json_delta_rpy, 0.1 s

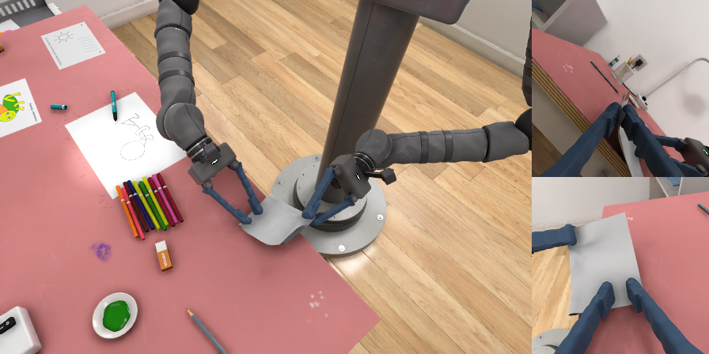R 557 -45 20, 19 82 -54, 97 -23 0, 18. L 509 78 52, 98 -19 0, -15 -74 66, 1. Camera 842 165 696, -48 -29 -83, -53 85 1

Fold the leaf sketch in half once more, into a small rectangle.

{"right": {"position": {"x": 0.2, "y": -1.0, "z": -1.0}}, "left": {"position": {"x": 0.7, "y": -2.6, "z": 3.2}, "rotation": {"roll": 3.6, "pitch": -0.9, "yaw": -0.7}, "grip": 0.00}}
